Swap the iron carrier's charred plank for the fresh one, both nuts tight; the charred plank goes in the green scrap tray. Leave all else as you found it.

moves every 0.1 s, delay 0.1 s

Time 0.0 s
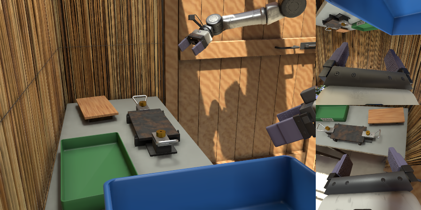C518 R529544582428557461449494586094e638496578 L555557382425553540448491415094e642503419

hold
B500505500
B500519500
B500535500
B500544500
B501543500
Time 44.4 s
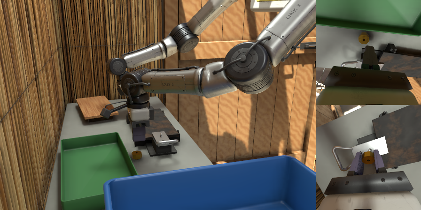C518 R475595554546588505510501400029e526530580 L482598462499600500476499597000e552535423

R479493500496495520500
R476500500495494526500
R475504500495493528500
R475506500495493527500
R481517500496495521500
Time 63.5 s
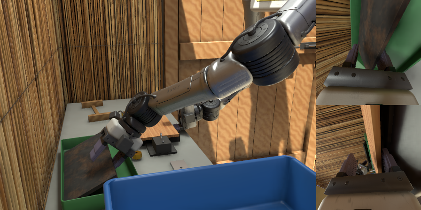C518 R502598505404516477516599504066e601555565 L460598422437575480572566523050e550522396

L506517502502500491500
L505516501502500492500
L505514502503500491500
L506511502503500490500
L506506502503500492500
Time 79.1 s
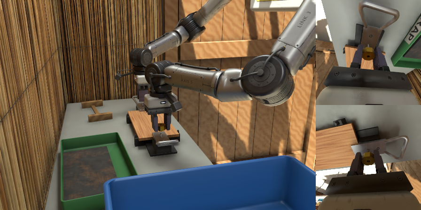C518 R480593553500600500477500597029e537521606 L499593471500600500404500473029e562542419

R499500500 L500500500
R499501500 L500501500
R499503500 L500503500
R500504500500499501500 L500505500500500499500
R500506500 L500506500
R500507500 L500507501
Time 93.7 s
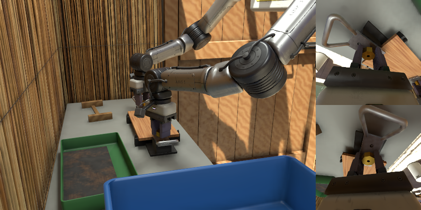C518 R480598553500600500589500545029e545533599 L499598471500600500451500587029e551531412

R500500500499563500500 L500500500501563500500
R499500500499563500500 L500500500501563500500
R499500500499563500500 L500500500501563500500e487483495
R499500500500563500500 L500500500501563500500
R499500500500563500500 L500500500501563500500
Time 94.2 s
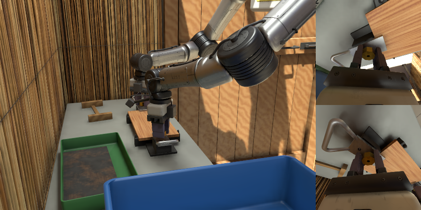C518 R480598553500600500579500439029e552542589 L499598471500600500558500582029e544523410

R499500500500563500500 L500500500500563500500
R499500500500563501500 L500500500500563500500e488484499
R499500500500563501500 L500500500500563500500
R499500500500563501500e511516463 L500500500500563500500
R499500500500563501500 L500500500500563500500
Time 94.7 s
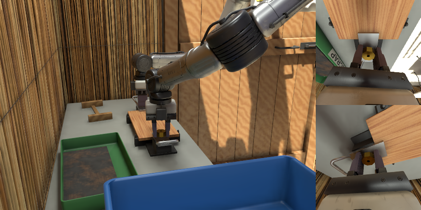C518 R480598553500600500479500402029e559551574 L499598471500600500599500483029e539515410

R499500500500563501500 L500500500500563500500
R499500500500562501500 L500500500500563500500e491486502
R499500500500562501500 L500500500500563500500
R499500501500563501500 L500500500500563500500
R499500501500563501500 L500500500500563500500
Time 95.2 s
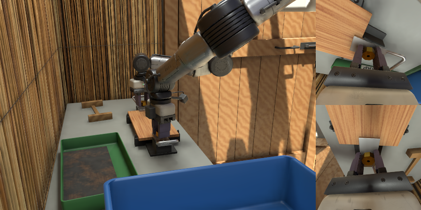C518 R480598553500600500403500477029e561555553 L499598471500600500527500404029e534509411

R499500501500559500500 L500500500500560500500e492488504
R500500501500544500500 L500500500500544500500
R500500501500525500510 L500500500500525500510
R500500501500510500508 L500500500500510500508
hold
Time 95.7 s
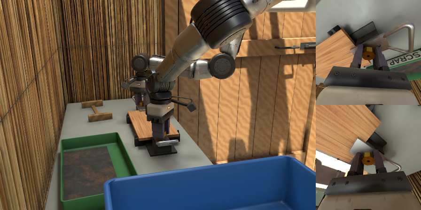C518 R480598553500600500414500551029e560555540 L499598471500600500453500412029e532505412

R500500501500497500500 L500500500500497500500
R500500499500490500500 L500500501500491500500
R499500499500471500500e503501522 L500500500500471500500
R499500499500450501500 L500500500500451500500
R500500501500439500500 L500500501500440500500
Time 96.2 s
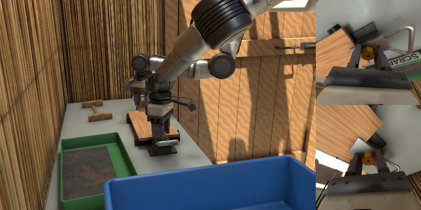C518 R479598553500600500404500527037e561555548 L499598471500600500478500402037e533507411

R501500500500437500500 L501501501500437500500e507511497
R500500500500437500500 L500500500500437500500
R500500500500437500500 L500500500500437500500
R500500500500437500500 L500500500500437500500
R500500500499438499500 L500500500500437500500e508512498
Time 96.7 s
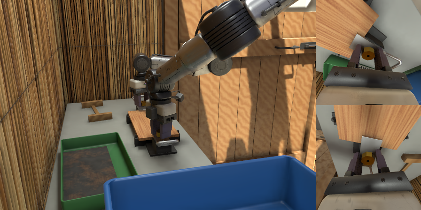C518 R480598553499600501434500425037e560553568 L499598471500600500578500437037e538514410

R500500500499438499500 L500500500500437500500
R500500500500437500500 L499500500500437500500
R500500500500437501500 L500500500500437500500
R500500500500437500500 L501501500500437500500e510513501
R500499500500437500500 L500500500500437500500
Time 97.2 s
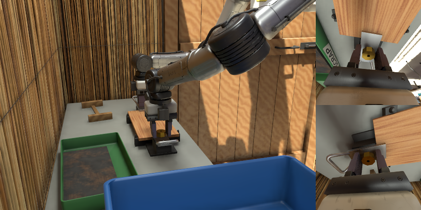C518 R480598553499600500540500408037e554545586 L499598471500600500590500543037e543521409

R500499500500438500500 L499500500500437500500
R500500500500438500500 L501501500500437500500
R500500500500437499500 L501501500500437500500e512515503
R499500501500437500500 L500500500500437500500
R499500500500437500500 L499499500500437500500
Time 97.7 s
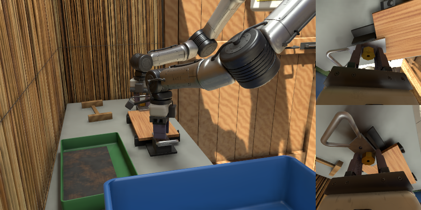C518 R480598553500600500600500496037e547535597 L499598471500600500500500600037e549529411

R501500500500437500500 L501500501500438500500
R501500500500437500500 L500500500500438500500e514515508
R499499500500437500500 L500500500500437500500
R499499500500438500500 L499500500500437500500
R500500500500438500500 L501501501500437500500e515515513
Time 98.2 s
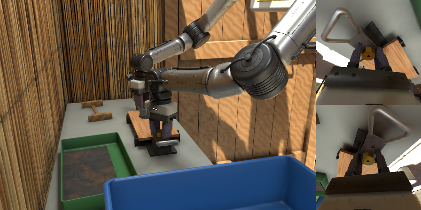C518 R480598553499600500547500588037e540527602 L499598471500600500410500543037e558537416

R501500500500441500463 L501500500500441500463
R500500500500459500500 L500500500500460500500
R500500500500480500500 L500500500500480500500
R500500500500493500500 L500500500499493500500
hold
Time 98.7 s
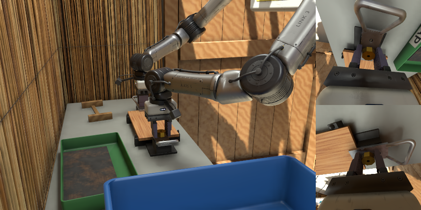C518 R480598553499600500477500597029e537523604 L499598471500600500404500473030e562541420

hold
hold
hold
R500500500500525500500e506508497 L500500500500525500500
R499500500500550500500 L500500500500550500500
R499500500500563500500 L500500500500563500500e482484485
